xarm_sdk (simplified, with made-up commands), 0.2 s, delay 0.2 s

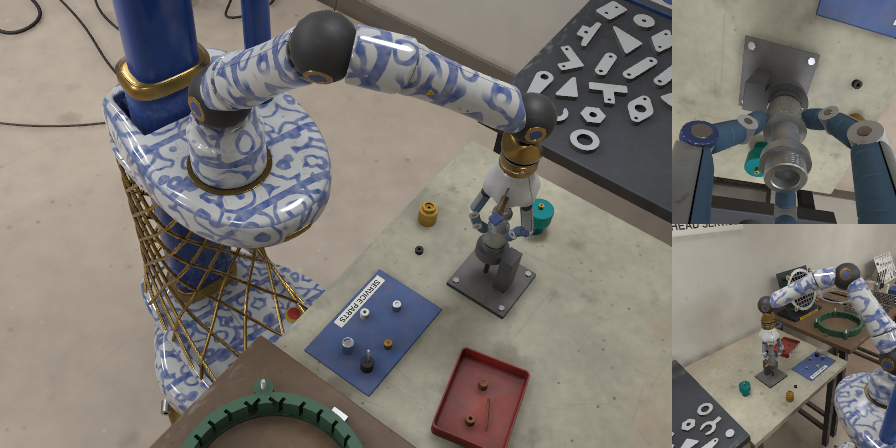R 483 281 150, 0 0 -100, -100 3 0, 30, tips 0 -24 146, 23 13 146, -15 11 146. Base. Camera 983 -475 1213, -49 39 -78, 60 80 2
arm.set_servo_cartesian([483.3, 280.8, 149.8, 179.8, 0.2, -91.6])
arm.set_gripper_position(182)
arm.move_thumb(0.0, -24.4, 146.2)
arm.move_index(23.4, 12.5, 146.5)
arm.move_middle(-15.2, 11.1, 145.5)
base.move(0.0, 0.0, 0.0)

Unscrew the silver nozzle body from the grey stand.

arm.set_servo_cartesian([484.6, 276.9, 152.1, 179.5, 0.4, -93.4])
arm.set_gripper_position(213)
arm.move_thumb(0.0, -27.0, 146.3)
arm.move_index(25.6, 13.2, 146.8)
arm.move_middle(-17.5, 13.1, 145.6)
base.move(-0.1, 0.0, 0.0)
